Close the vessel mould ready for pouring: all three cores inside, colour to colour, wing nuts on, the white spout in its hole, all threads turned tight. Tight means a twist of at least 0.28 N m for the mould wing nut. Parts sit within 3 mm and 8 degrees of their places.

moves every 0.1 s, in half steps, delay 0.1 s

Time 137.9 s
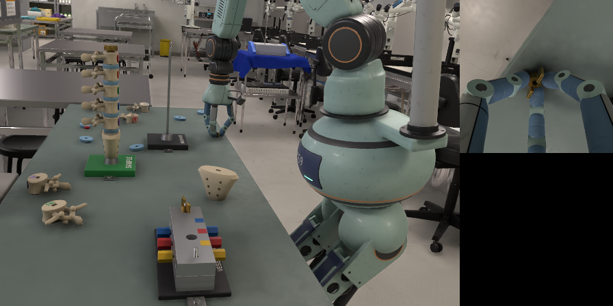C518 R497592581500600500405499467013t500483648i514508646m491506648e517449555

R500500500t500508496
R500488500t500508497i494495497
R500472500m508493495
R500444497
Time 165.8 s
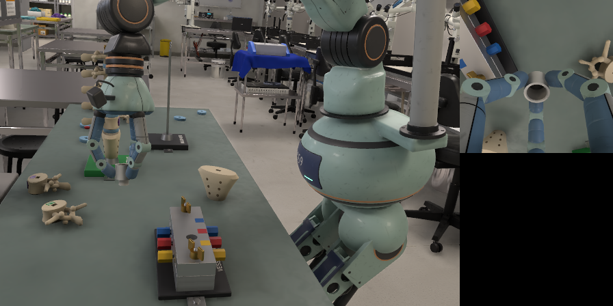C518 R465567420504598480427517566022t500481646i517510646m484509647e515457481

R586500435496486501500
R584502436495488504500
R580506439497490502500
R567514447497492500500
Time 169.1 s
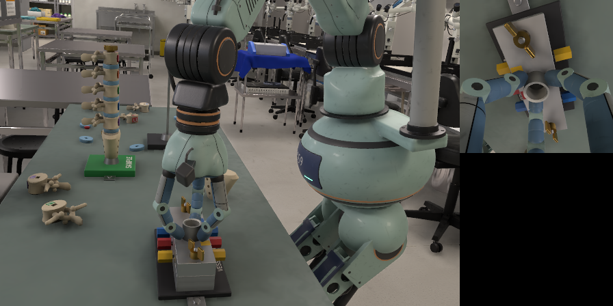C518 R493579398500600499417501556022t500481647i517509646m484509646e527465460

Rt500499500i501500500m499501500
R500494500t500497500i503501500m497502500
R500486500t500495500i504502500m496502500
R500472500t500485500i513508500m486508500
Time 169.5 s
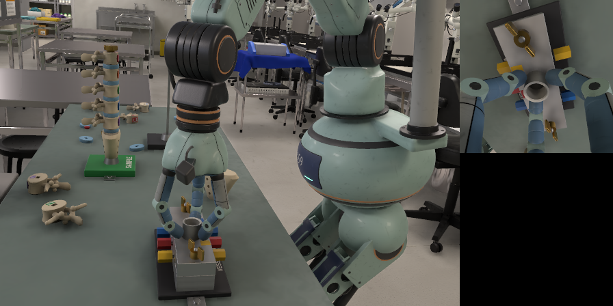C518 R493578398500600499417501556027t500478647i519510647m482510647e527465460

R500448500t500488500i511507500m489507500
R500426500i507505500
R500414500
R500416500
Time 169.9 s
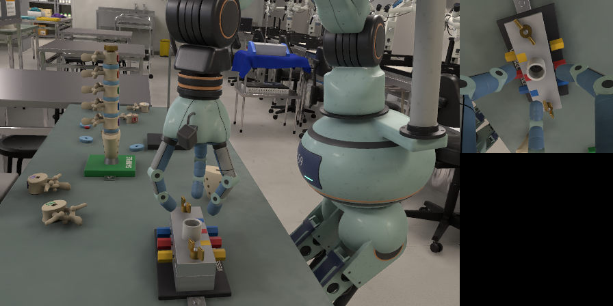C518 R493565398500600499417501556052t500466647i530517647m471517647e529459463

R499434498
R499456498
R500482500
hold
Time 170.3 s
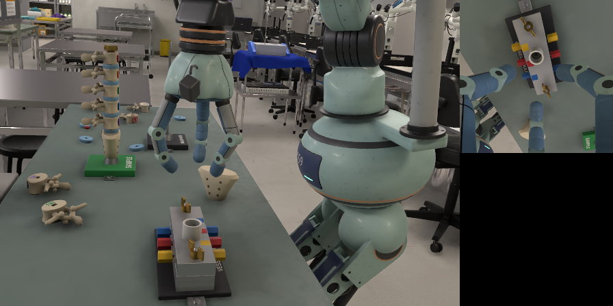C518 R493552398500600499417501556053t500465647i530517647m470517647e532453467

R500500500
hold
R499502498500498500500t500495500i505503500m495503500
R497506500497486500500t500483500i515509500m485509500
R497514500497472500500m486508500
R494526499496452498500
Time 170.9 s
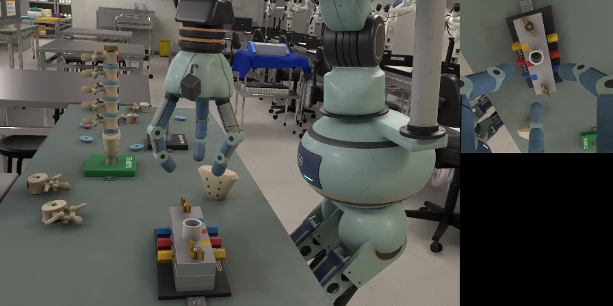C518 R493553398501600498415502553064t500459647i534520647m465520647e531453467

R492538499495434497500
R490546500492428496500
R490550497490432497500
R490552497492448499500
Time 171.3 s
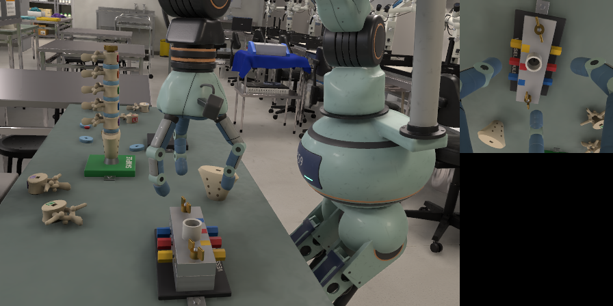C518 R492560398504600495401505511086t500449647i544525647m456525647e528457466

R492550499494466499500
R496550501497482500500
R497550500
R499546498
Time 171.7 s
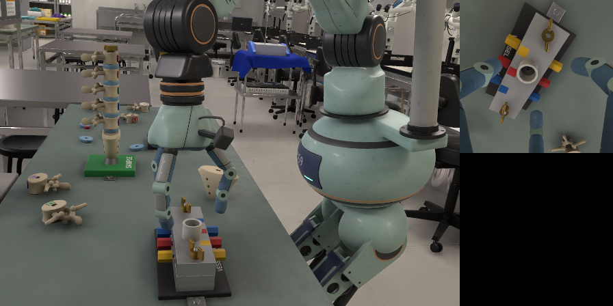C518 R490573397507599492402505481087t500449647i544526647m456526647e524464463

R500540500
R500528500
R501516502
R501510502
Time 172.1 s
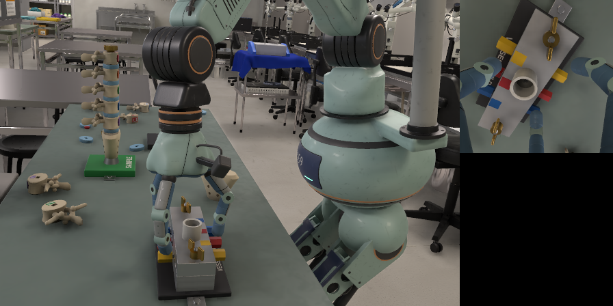C518 R490580397507599492402505481087t500449647i544526647m456526647e523467461

R500508503
R498506504
hold
R500500503
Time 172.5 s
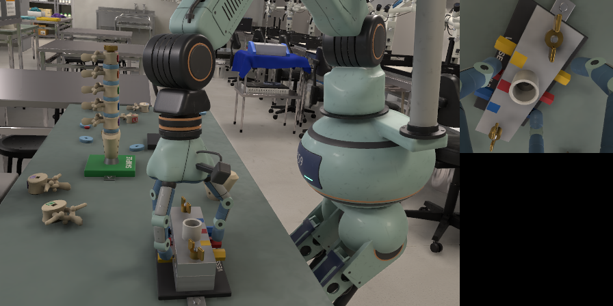C518 R490582398507599492402505481086t500449647i544526647m456525647e523468461

R499500506
R499498506m498501500
R499498506m496501500
hold
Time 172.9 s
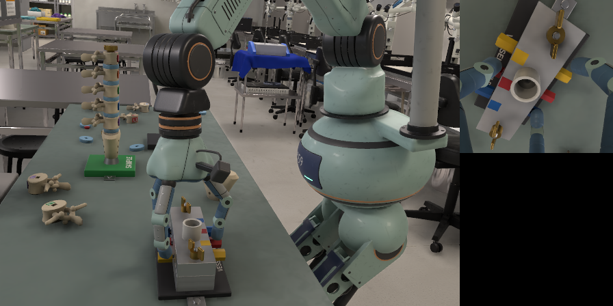C518 R490582399507599492402505481085t500449647i544526647m458525647e523467462

R500500503m495501500
R500502503
R500502503m494501500
Rm493501500
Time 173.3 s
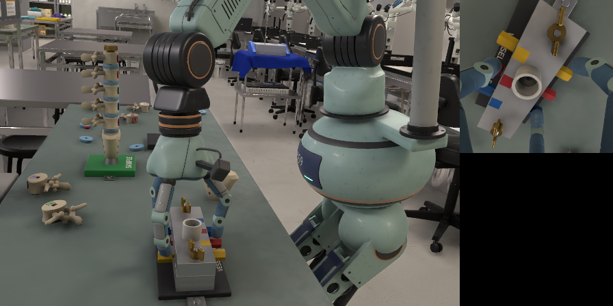C518 R489582399507599492402505481085t500449647i544526647m458525646e523467462

hold
Rm492501500
hold
Rm492502500
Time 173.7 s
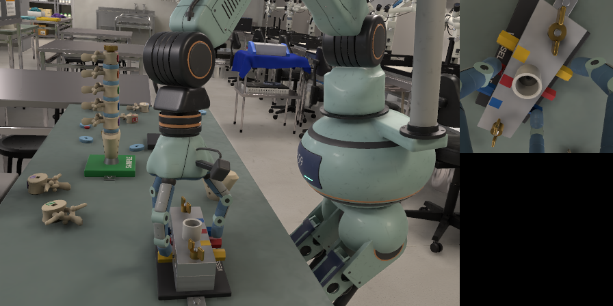C518 R489582399506599492402505481085t500449647i544526647m457525646e523467462

Rm492502500
hold
Rm493502501
Rm493502501
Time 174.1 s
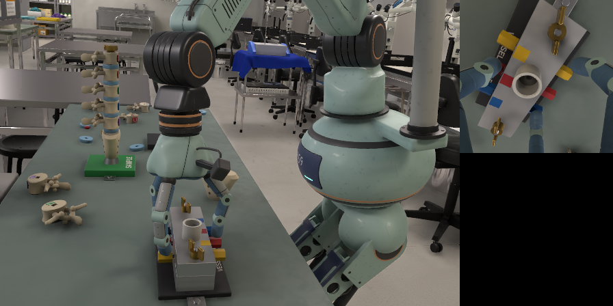C518 R489581399506599492402505481087t500449647i544526647m455525646e523467462

hold
R500504503
R500502503m496502500
R500502503m497502500
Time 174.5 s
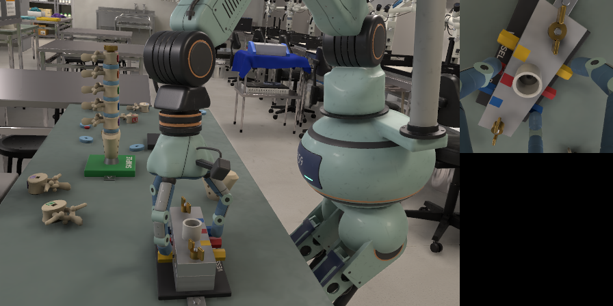C518 R489581400506600492402505481089t500449647i544526647m452526647e523466462

R500502503m498501500
R500502503m500501500
hold
Rm503499500
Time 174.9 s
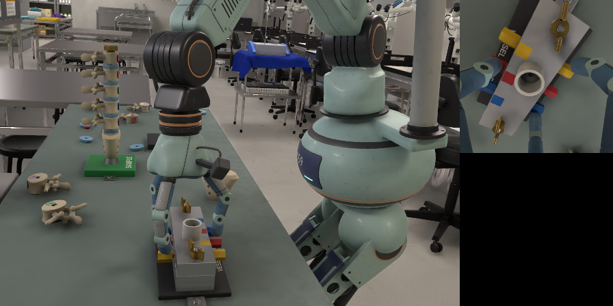C518 R489582400507599492402505481090t500449647i544526647m450527647e523466462

Rm504499500
Rm505499500
hold
Rm504499500
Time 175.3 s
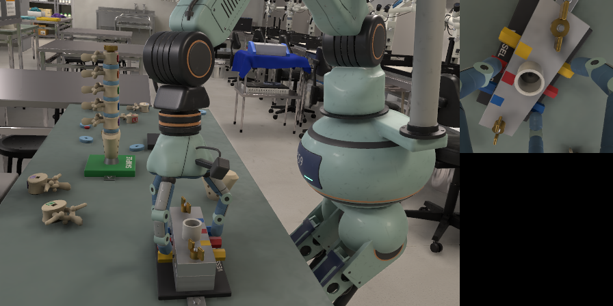C518 R489581400507599492402505481089t500449647i544526647m452527646e522466462

Rm504499500
hold
R500502500m504498501
hold
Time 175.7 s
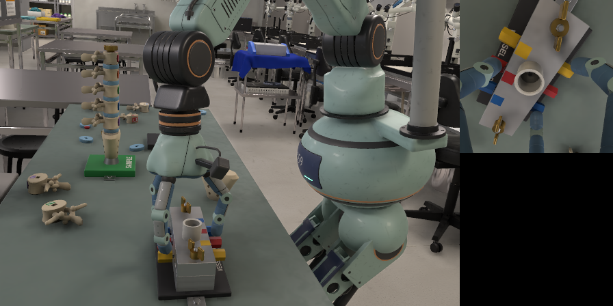C518 R489581400507599492402505482087t500449647i544526647m455527646e522466462

hold
hold
R500502500m503498500
R500500500
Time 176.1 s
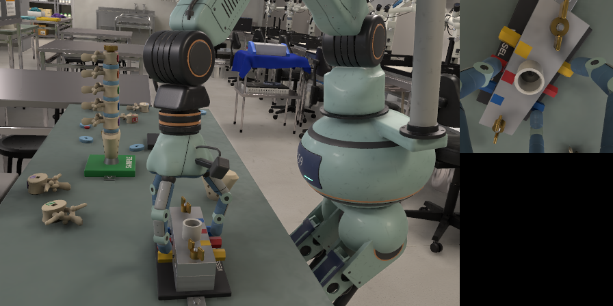C518 R489581400506600492402505482087t500449647i544526647m456526647e523466463

hold
hold
Rm499500500
hold
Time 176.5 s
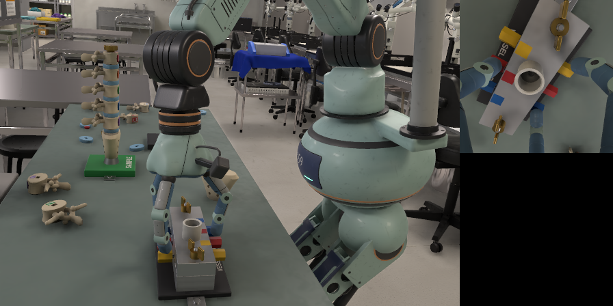C518 R489581400507599492402505481085t500449647i544526647m458525647e522466463

Rm498501500
R500492500
R500480500m498501500
R500456500
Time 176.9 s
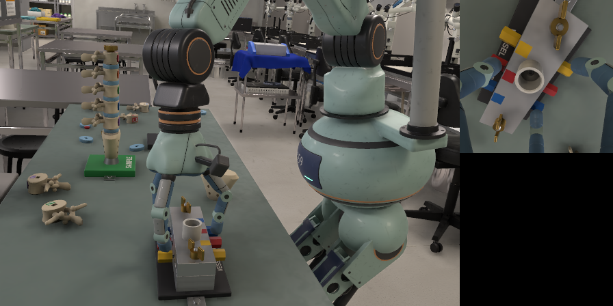C518 R489580400507599492402505481086t500448647i544526647m456525647e523466463

R500430500501500502500
R500414500505500503500
R502412499509500508500
R502426499510500510500
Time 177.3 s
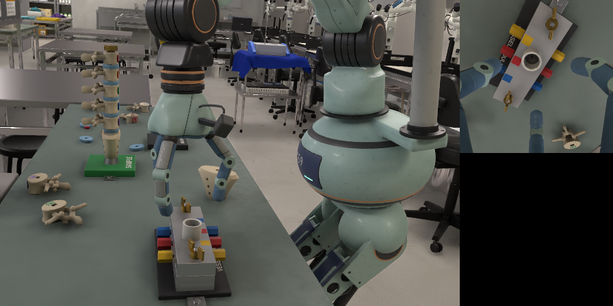C518 R489564401504600494402503482087t500448647i544526647m456526647e526459466

R502454499511500507500
R500476497
hold
hold
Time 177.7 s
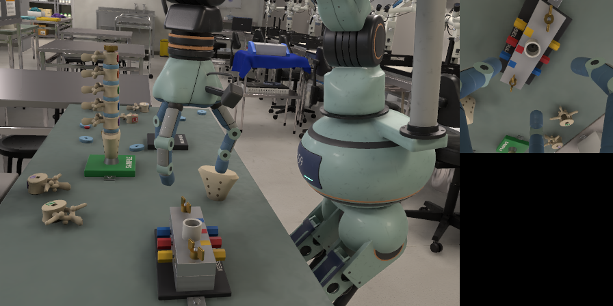C518 R489555400500600500402500482087t500448647i544526647m456526647e530455467

R500500500
hold
hold
hold
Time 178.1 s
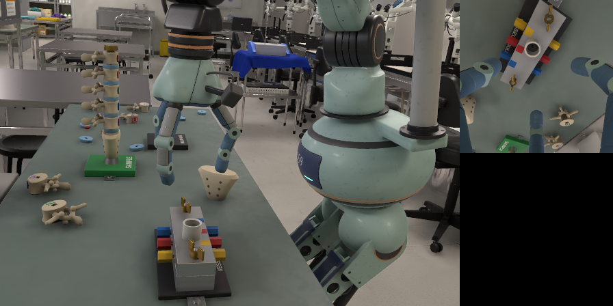C518 R489555400500600500402500482087t500448647i544526647m456526647e530455467

hold
hold
hold
hold
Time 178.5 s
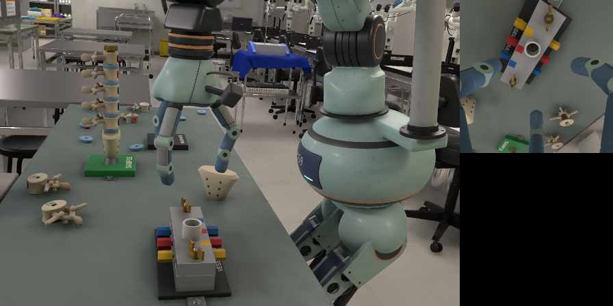C518 R489555400500600500402500482087t500448647i544526647m456526647e530455467

done
